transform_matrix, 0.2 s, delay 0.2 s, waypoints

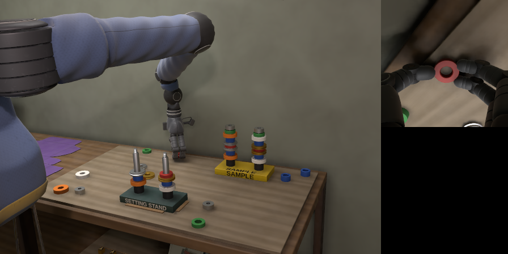R 940 -133 13, -1 0 -100, -82 -58 1, 32, tips 0 -26 157, 15 28 159, -15 27 159. Base. Camera -484 -818 612, 88 38 -29, 38 -92 -5
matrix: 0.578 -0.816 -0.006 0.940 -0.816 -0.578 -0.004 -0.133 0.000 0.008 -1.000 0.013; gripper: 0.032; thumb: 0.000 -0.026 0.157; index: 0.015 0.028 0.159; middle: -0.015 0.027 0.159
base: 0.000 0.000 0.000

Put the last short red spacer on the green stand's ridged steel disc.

matrix: 0.579 -0.815 -0.003 0.935 -0.815 -0.579 -0.006 -0.133 0.003 0.006 -1.000 0.035; gripper: 0.018; thumb: 0.000 -0.015 0.152; index: 0.015 0.016 0.155; middle: -0.015 0.017 0.156
base: 0.000 0.000 0.001
